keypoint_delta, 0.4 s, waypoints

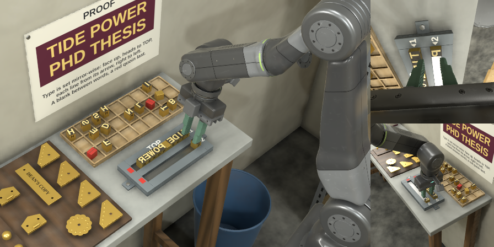R 104 1094 1034, -16 98 -14, 69 1 -72, 28. Camera 1149, 6 71 70, 100 -8 0

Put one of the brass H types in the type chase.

R414490492495498519489502513
